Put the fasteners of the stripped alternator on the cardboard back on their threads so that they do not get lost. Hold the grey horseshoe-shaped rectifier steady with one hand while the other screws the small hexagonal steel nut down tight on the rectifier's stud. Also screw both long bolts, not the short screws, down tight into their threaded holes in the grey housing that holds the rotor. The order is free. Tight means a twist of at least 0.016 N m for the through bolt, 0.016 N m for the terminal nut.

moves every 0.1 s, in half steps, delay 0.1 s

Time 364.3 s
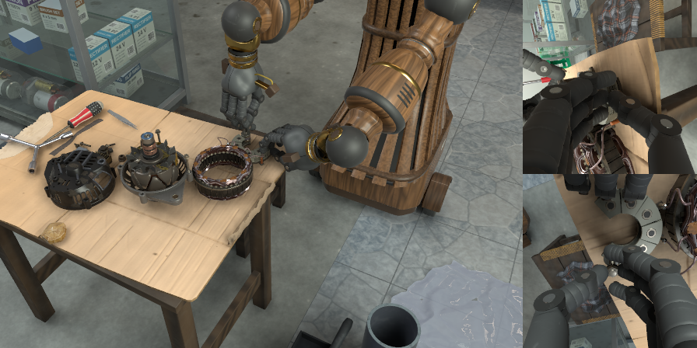C543 R487670478500600500427500431008t500489644i523503645m500515647r477505645e528624553 L503679463445554564534584458000t500507644i523497645m500492647r477493647e586602478

R501500498500598500500
R501500498500598500500
R499498497500598500500
R499498497500598500500
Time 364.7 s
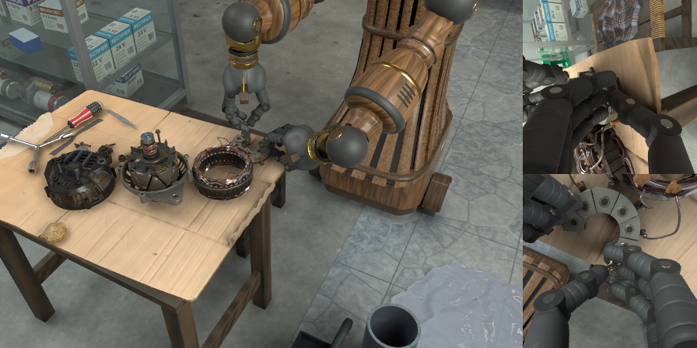C543 R487671478500600500400500500008t500489644i523503645m500515647r477505645e528624552 L503679463445554564534584458000t500507644i523497645m500493647r477493647e586602478

R498500499500600500500
R498500499500600500500
R498500499500598500500 Lt500498499i500499500m500504498r500504498
R500500500500598500500 Lt500499500m500503499r500503499
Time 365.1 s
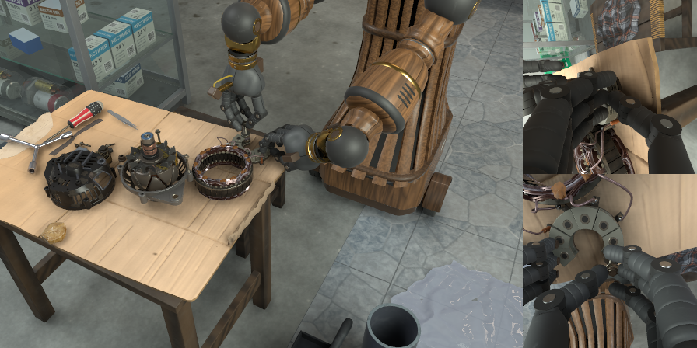C543 R487671478500600500428500569008t500489644i523503645m500515647r477505645e528624552 L503679463445554564534584458000t500507644i523497645m500493647r477493647e586602478

R499498502500598500500
R499498502500598500500
R497500501500598500500
R498500499500568500500
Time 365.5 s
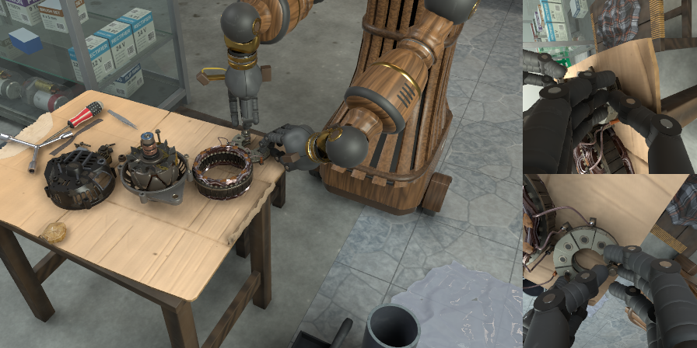C543 R487671478500600500495500600008t500489644i523503645m500515647r477505645e528624552 L503679463445554564534584458000t500507644i523496645m500492648r477492647e585602478

R500498500500528500500
hold
hold
Rt500504499m500494498
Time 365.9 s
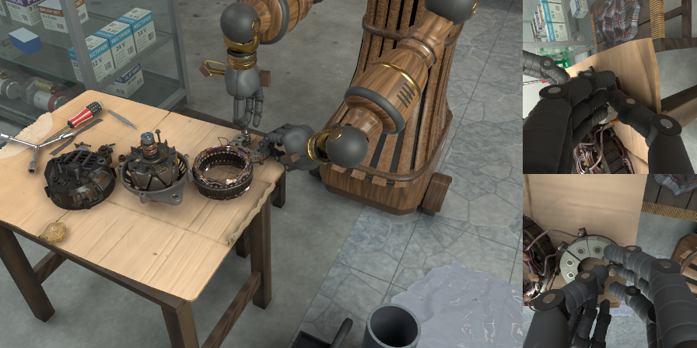C543 R487671477500600500526500597008t500489644i523503645m500515647r477505645e528624552 L503679463445554564534584458000t500507645i523496645m500493648r477492647e585602478

Rt500501500m500499500
Rt500499500i500501500m500501500r500501500
R500500500t500498500i500503500m500502500r500503500
Rt500497499i500504500m500503499r500504500
Rt500494500i500508501m500505500r500508501
Rt500493500i500512501m500505500r500510501
Rm500501500r500509501
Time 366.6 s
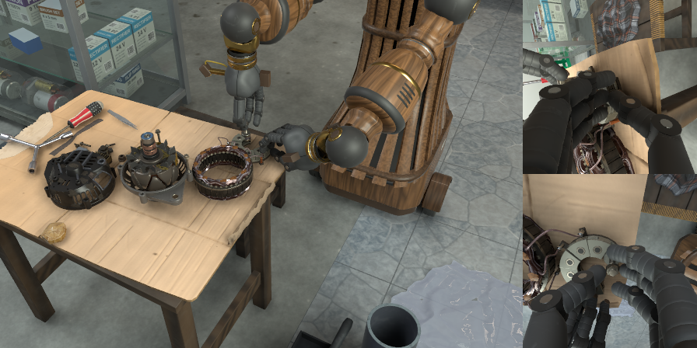C543 R487671477500600500525500597015t500486644i523508645m500519647r477509645e528624552 L503679463445554564534584458000t500507645i523496645m500493648r477492647e585602478

Rt500496500i500507501m500499500r500506501
Ri500504501r500504501
R500500500500488500500
R500500500500450500500
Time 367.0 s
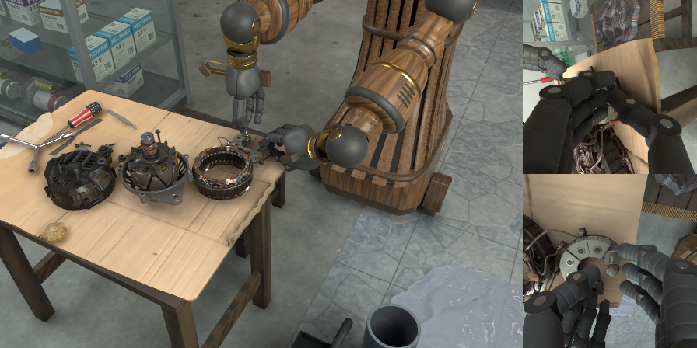C543 R487671477500600500525500597022t500480645i523518646m500520647r477518646e528624552 L503679463445554564534584458000t500507645i523496645m500493648r477492647e585602478

R500498500500416500500
R502498501499404502500m500499500
R503500499499402502500
R502500501500400500500
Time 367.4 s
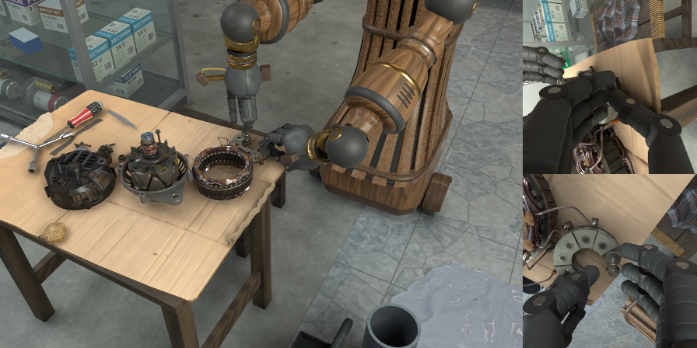C543 R487670478500600500472500596022t500480645i523519646m500520647r477519647e528624552 L503679463445554564534584458000t500507645i523496645m500493648r477492647e585602478

R502500501500400500500
R502500501500402500500
R502500501500402500500
R502498501500402500500
